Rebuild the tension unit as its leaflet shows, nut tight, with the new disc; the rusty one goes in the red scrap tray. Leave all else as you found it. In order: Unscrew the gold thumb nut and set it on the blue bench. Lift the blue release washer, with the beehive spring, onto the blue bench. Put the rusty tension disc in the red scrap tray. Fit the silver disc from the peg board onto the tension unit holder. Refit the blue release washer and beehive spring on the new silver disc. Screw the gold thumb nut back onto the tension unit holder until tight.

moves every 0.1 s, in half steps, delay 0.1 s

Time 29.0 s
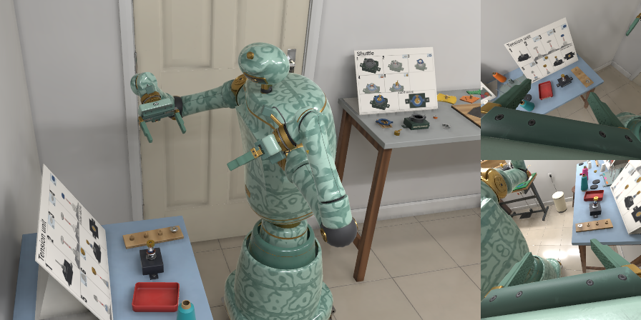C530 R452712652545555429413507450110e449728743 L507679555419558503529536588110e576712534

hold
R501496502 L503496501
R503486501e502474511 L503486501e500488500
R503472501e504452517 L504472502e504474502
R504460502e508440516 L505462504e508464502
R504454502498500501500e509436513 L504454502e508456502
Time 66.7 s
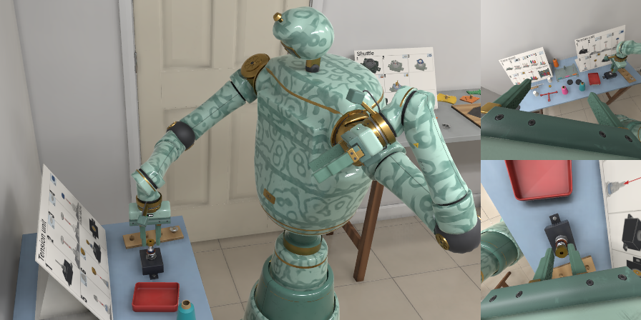C530 R449747556500600500401500484028e464697626 L543634475420558484507536593110e622664474

R499498502500542500500
R500500500500582500500e504504500
R500500500500600500500
R500500500500604500500
R499498502500604500500
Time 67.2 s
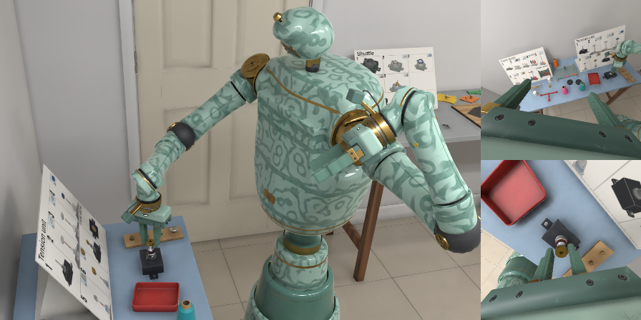C530 R449747556500600500409500542028e465697625 L543634475420558484507536593110e622664474

R501498503500604500500
R502498501500604500500
R500500500500604500500
R500500500502604501500e503504497
R500500500502604501500
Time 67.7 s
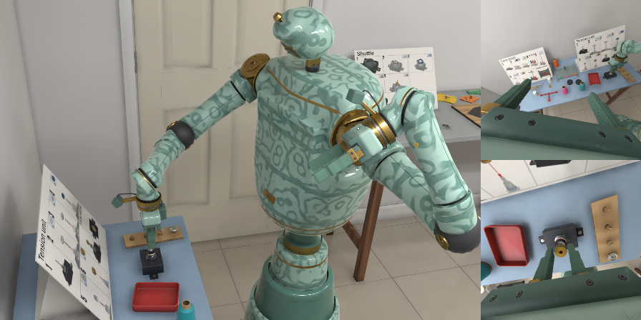C530 R449747556500600500483500599028e464697626 L543634475420558484507536593110e622664474

R500500500500604500500
R499498502500606500500
R502498501500606500500
R500498500500604500500
R500500500502602501500
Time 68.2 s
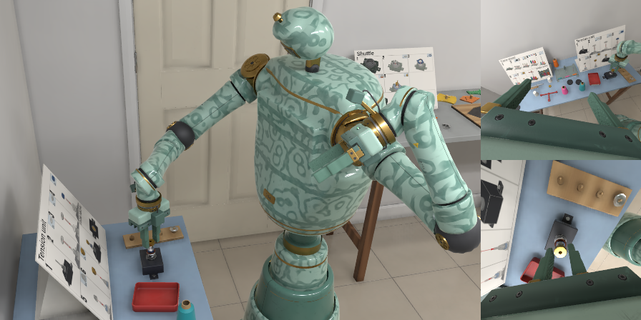C530 R449747556500600500572500569028e464697626 L543634475420558484507536593110e622664474

R500500500502604501500
R502500501500604500500e504504500
R501500503500604500500
R502500501500604500500
R500498500500604500500
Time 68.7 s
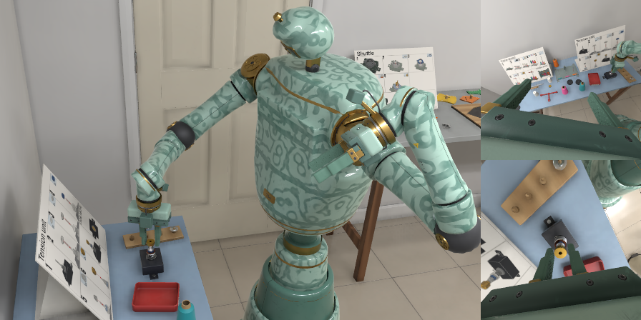C530 R449747556500600500598500480028e464697626 L543634475420558484507536593110e622664474

R500498500500606500500
R500498500500604500500
R500500500500602500500
R499500502500604500500
R501500503500604500500e502504501
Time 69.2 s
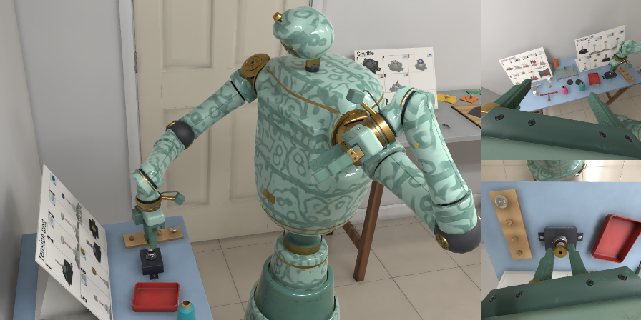C530 R449747556500600500539500408028e464696626 L543634475420558484507536593110e622664474

R502498501500598500500
R502500501500562500500
R500500500500522500500
hold
R500498500500500500490
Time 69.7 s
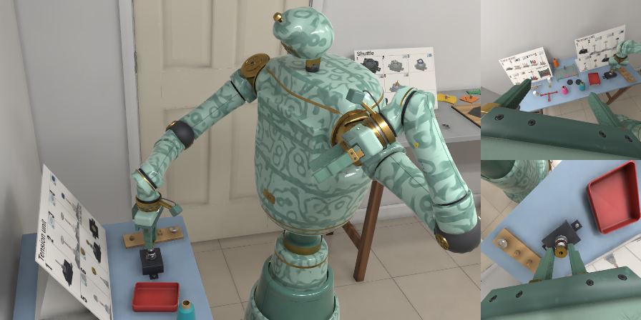C530 R449747556500600500482500402028e464696626 L543634475420558484507536593110e622664474

hold
hold
hold
R500498500500492500494
R500498500500456500500
R500498500500418500500
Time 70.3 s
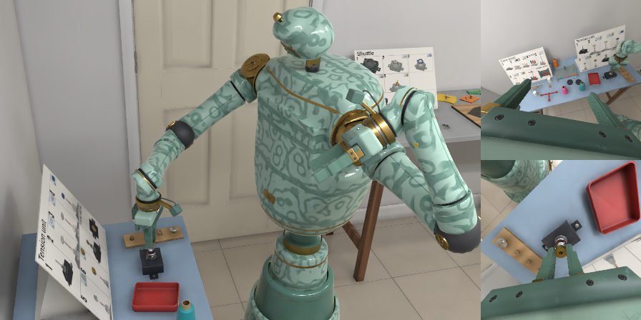C530 R449747556500600500485500401021e464696626 L543634475420558484507536593110e622664474

R500498500500400500500
R500498500498396499500
R500498500498394499500
R500498500500396500500
R500498500500396500500e504506500
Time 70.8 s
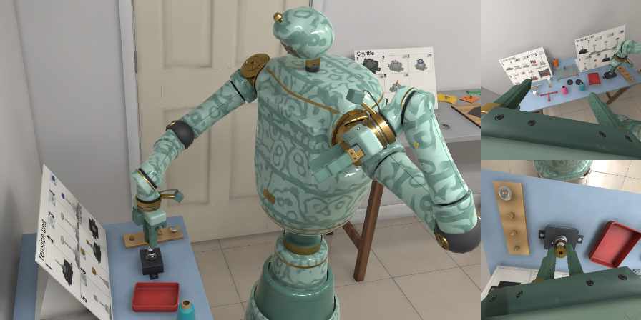C530 R449747556500600500566500425021e464696626 L543634475420558484507536593110e622664474

R502498501500396500500
R502498501500394500500
R502498501500396500500
R503498499500396500500
R503498499500394500500
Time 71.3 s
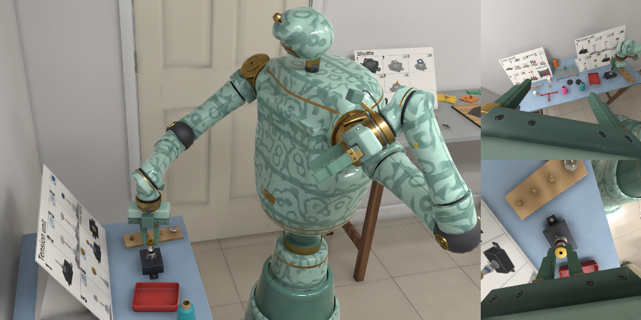C530 R449747556500600500599500512021e464697626 L543634475420558484507536593110e622664474

R503498499498396499500
R502498501499398497500
R502498501500396500500
R502498501500394500500e505504498
R502498501500394500500
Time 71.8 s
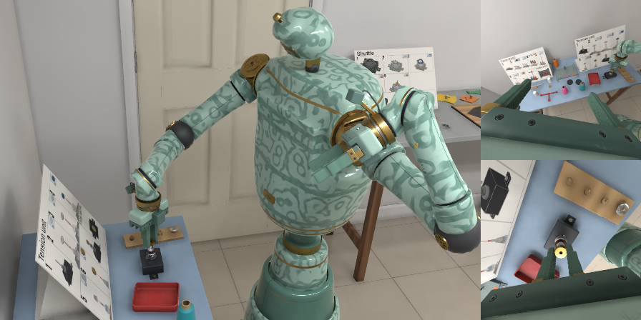C530 R449747556500600500546500589021e464696626 L543634475420558484507536593110e622664474

R502498501500398500500
R502498501500396500500
R502498501500396500500
R502498501501396498500
R502500501501398498500
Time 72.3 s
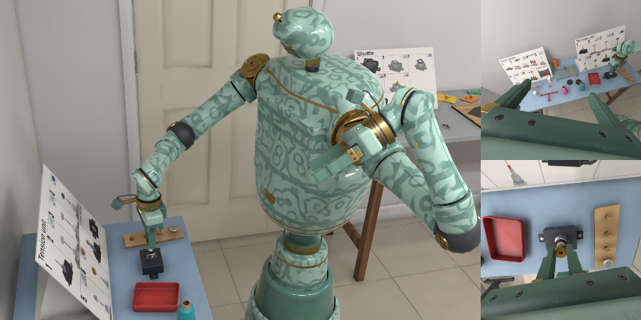C530 R449747556500600500452500588021e464697626 L543634475420558484507536593110e622664474

R502500501500398500500
R502500501498396499500e504506501
R502498501498396499500
R502498501500402500500
R501496503500438500500
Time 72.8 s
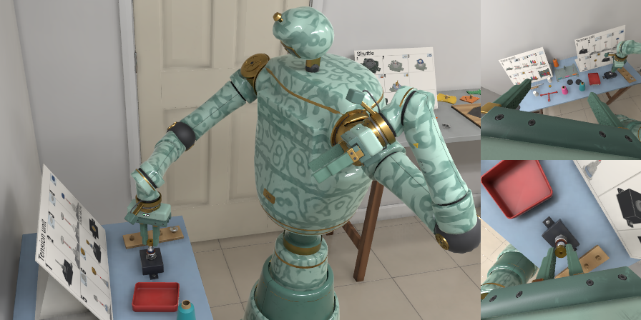C530 R449747556500600500401500511021e465697626 L543634475420558484507536593110e622664474

R502494501
hold
hold
hold
R500486500
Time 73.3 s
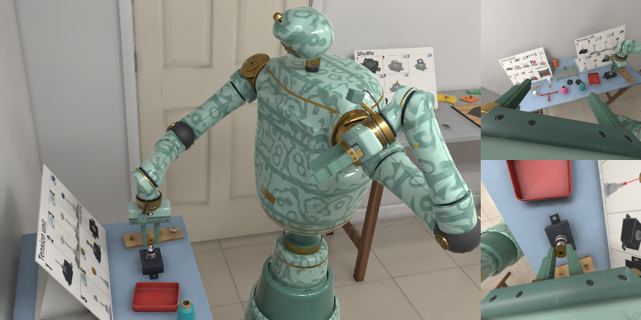C530 R449746556500600500401500483021e464697626 L543634475420558484507536593110e622664474

R503476503
R517478513500510500500
R530488524503522499500
R545504534501528498500
R556522540501532498500
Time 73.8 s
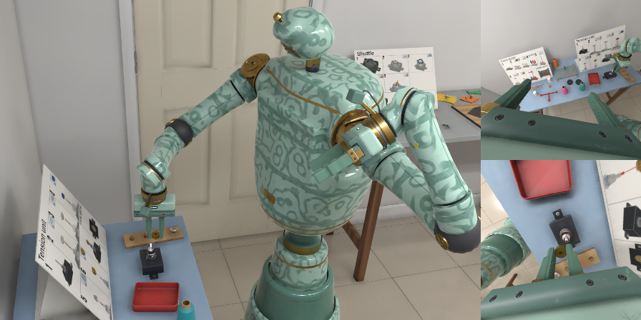C530 R453742559500600500400500494021e463696629 L543634475420558484507536593110e622664474

R550538538500534500500e516532538
R540550530500534500500e523536530
R537560527500532500500e526536527
R533564525502532501500e529534526
R527558519500528500500e529532519
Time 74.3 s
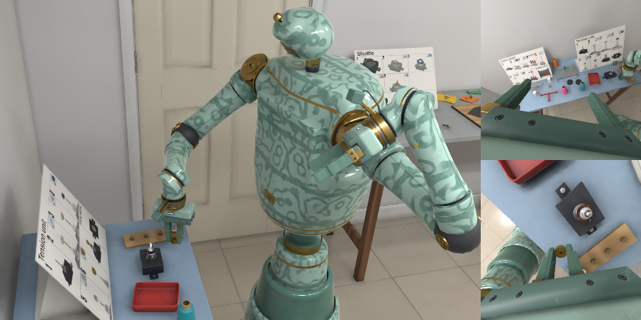C530 R466755567500600500403500524021e467704638 L543634475420558484507536593110e622664474

R519550513500522500500
R510536508500514500500
R503524503500508500500
R502512501
hold
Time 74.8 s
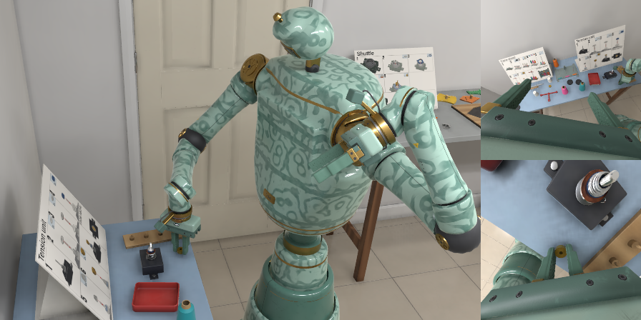C530 R469765570500600501408500539021e472710641 L543634475420558484507536593110e622664474

hold
R500500500500500500510
R500500500500500500507
hold
hold
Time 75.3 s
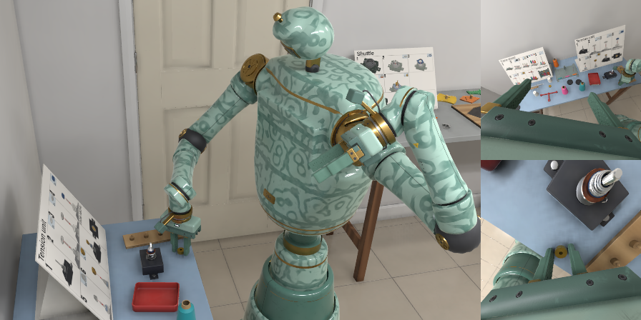C530 R469766570500600500408500539028e473710641 L543634475420558484507536593110e622664474

R500490500
R500476500
R496466499495504502500
R493466495489512507500
R487462489484520513500
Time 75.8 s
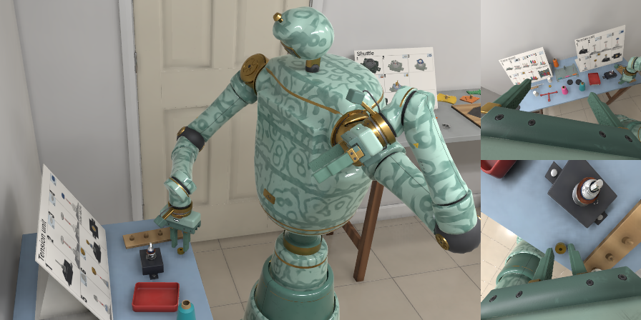C530 R468760569498600498409499541028e471708642 L543634475420558484507536593110e622664474

R480456484482524515500
R477452483479524516497
R475450482479524518500
R471456481479526518500
R470464478479526516500
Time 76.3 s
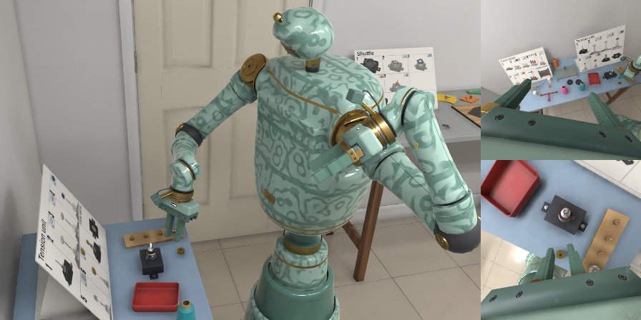C530 R463748565482597482420496560025e470707646 L543634475420558484507536593110e622664474

R466472477479524516500e509508499
R463478473479524518500
R464488476482522515500
R469496480485518512500
R480500486488510508500
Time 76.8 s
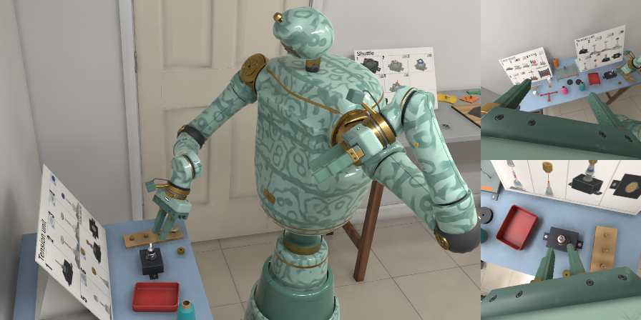C530 R453743559464589471436499577025e471708645 L543634475420558484507536593110e622664474

R491500495
hold
hold
hold
R495512496
R490526492
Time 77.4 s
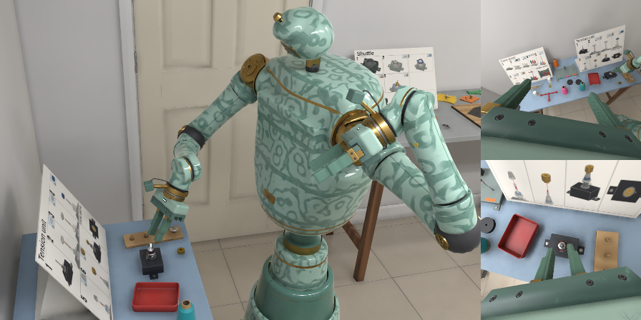C530 R451743557461586469438500579025e472709645 L543634475420558484507536593110e622664474

R488528491
R488526491
R489524494500502500500
R491522495
R497514497500500500500
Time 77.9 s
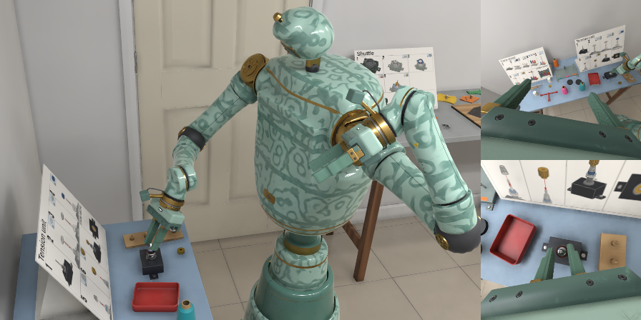C530 R448750555460587469439500579025e472709643 L543634475420558484507536593110e622664474

hold
hold
R499498502500500500490
hold
hold
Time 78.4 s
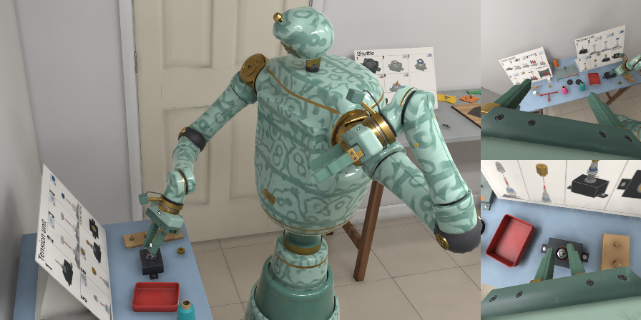C530 R448752555461587469439500579020e472709643 L543634475420558484507536593110e622664474

R500500500
R500498500
R500484500500500500497
R500468500
R500458500
R495456502500498500500
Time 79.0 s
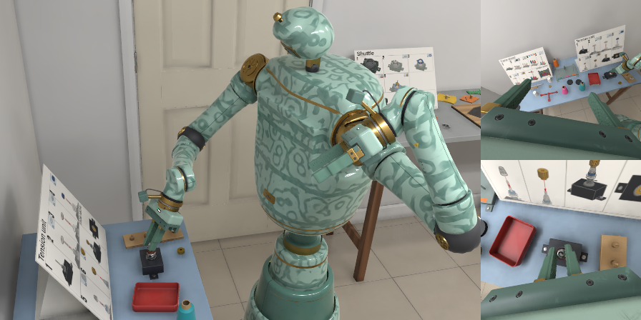C530 R448748555461587469439500579017e471709643 L543634475420558484507536593110e622664474

R473468509500492500500
R449488517500486500500
R432516522500480500500
R428542522500478500500
R435564521500478500500
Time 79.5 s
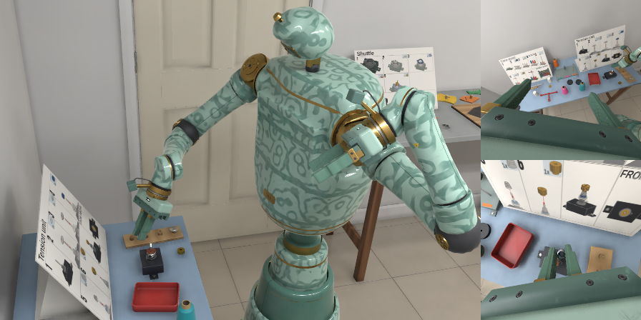C530 R438743557464587466431500573017e466704647 L543634475420558484507536593110e622664474

R446574518498478499500e505504517
R462570516497482501500
R472564511499484502500
R487546506
R497528503500496500500
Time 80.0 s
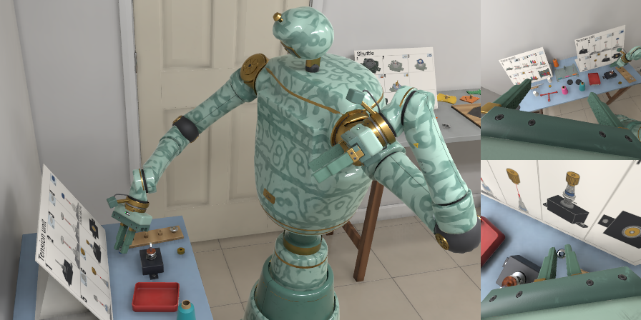C530 R425761562470587460419500559017e466704650 L543634475420558484507536593110e622664474

R502514501
hold
hold
hold
R500500500500500500507
hold
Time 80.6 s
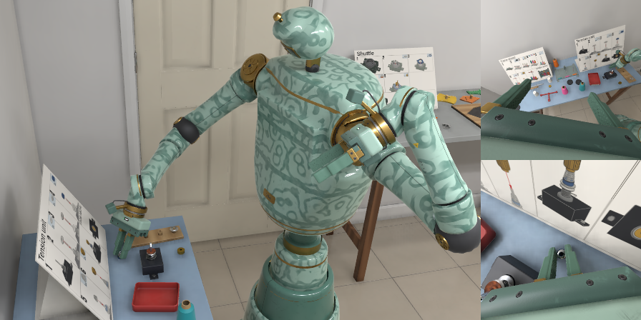C530 R424765562471587460418500558017e467704650 L543634475420558484507536593110e622664474

hold
hold
R502488501
R502466501
R506446500500504500503
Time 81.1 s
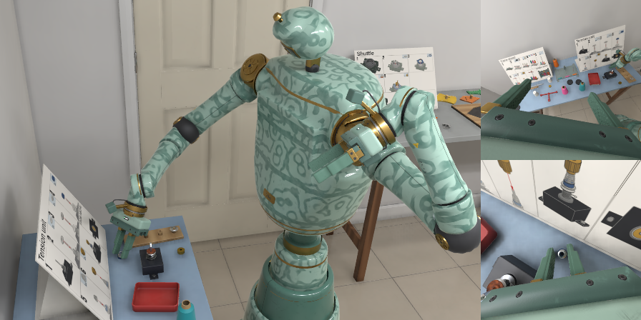C530 R425763562471587460418500558024e467704650 L543634475420558484507536593110e622664474

R516432497500510500500
R527424495500518500507
R539416493500522500500
R553416490500522500500
R567428486500524500500
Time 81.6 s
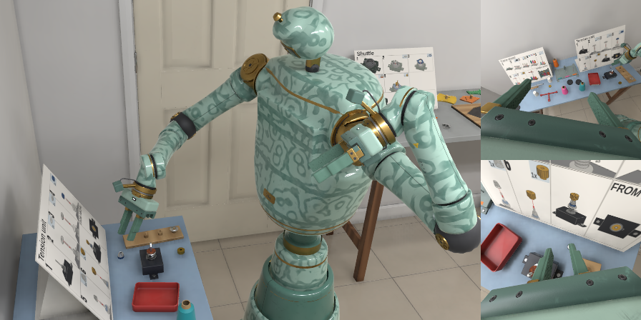C530 R432744561465586463427500568031e464701652 L543634475420558484507536593110e622664474

R576456484500524500504
R583496484501524498500
R571526486501522498500e537540463
R541542492502518501500
R515536499502512501500
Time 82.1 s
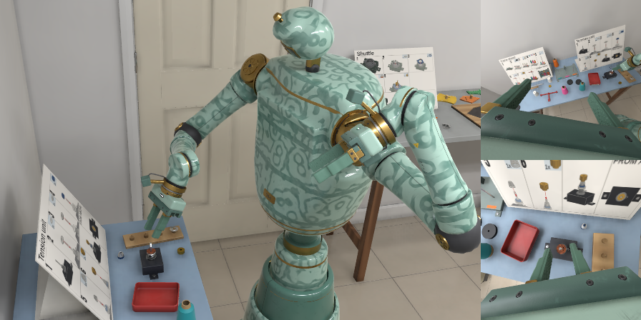C530 R450740557459587471443500582035e469706644 L543634475420558484507536593110e622664474

R504518501
hold
hold
hold
R495512496
R489524494
